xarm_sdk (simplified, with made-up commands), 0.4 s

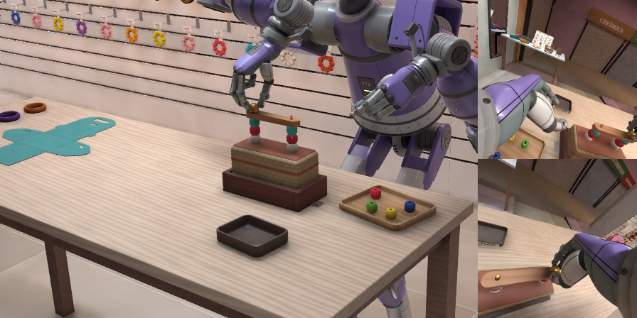R 539 8 206, 0 1 -100, 82 -57 0, 14, tips 16 33 123, 24 63 125, 6 63 124, -10 40 63. L 513 259 226, 30 -76 -57, -93 -37 0, 22, tips 15 -21 125, 15 -73 125, 6 -44 74, -10 -40 66. Base. Camera 1856 1077 736, -71 -60 -36, -63 77 -5
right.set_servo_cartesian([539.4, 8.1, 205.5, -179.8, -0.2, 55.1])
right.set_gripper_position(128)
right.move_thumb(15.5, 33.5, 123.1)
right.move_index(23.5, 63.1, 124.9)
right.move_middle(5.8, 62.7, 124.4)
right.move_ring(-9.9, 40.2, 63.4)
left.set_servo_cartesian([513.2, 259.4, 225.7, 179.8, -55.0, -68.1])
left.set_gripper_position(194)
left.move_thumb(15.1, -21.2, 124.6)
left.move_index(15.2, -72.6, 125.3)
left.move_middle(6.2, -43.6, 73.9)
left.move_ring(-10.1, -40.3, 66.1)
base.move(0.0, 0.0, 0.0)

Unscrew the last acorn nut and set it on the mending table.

right.set_servo_cartesian([538.9, 6.9, 204.4, -179.5, 0.1, 99.5])
right.set_gripper_position(0)
right.move_thumb(16.4, 44.3, 120.1)
right.move_index(22.5, 55.8, 122.9)
right.move_middle(5.9, 56.3, 122.6)
right.move_ring(-9.9, 40.7, 58.6)
left.set_servo_cartesian([513.3, 259.4, 225.8, 179.9, -55.0, -68.1])
left.set_gripper_position(197)
left.move_thumb(15.2, -20.8, 124.6)
left.move_index(15.0, -72.7, 125.3)
left.move_middle(6.1, -43.4, 73.2)
left.move_ring(-10.1, -40.3, 66.2)
base.move(-0.1, 0.1, 0.0)
